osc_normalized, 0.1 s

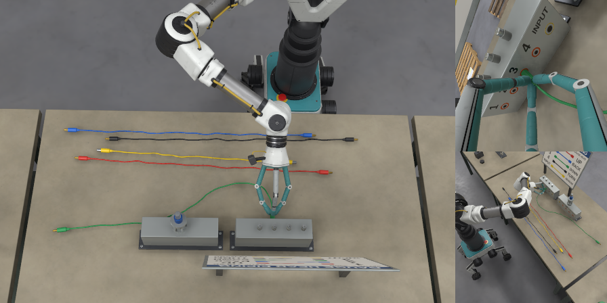R 756 -141 58, 76 0 -65, -65 0 -76, 3, tips 0 -7 197, 8 5 199, -6 5 199. Base. Camera 1345 -297 1703, -43 1 -90, -2 100 2

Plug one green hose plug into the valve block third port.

[0.000, 0.000, 0.000, 0.000, 0.000, 0.000, 0.73, 0.000, -0.022, 0.002, 0.023, 0.015, 0.004, -0.025, 0.014, 0.005, 0.000, 0.000, 0.000]
